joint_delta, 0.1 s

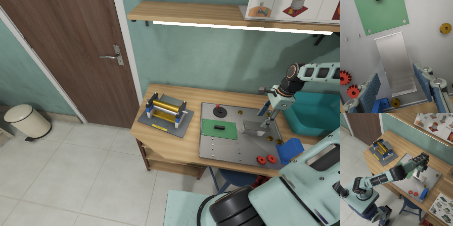R joints 58 50 44 89 -40 57 -91, 513 -271 148, 1 -1 -100, 100 -3 1, 64. Torso joints 404. Base. Camera -4 146 736, 63 9 -77, 14 -99 0

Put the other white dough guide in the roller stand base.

R493513490500492486505500 B500500500
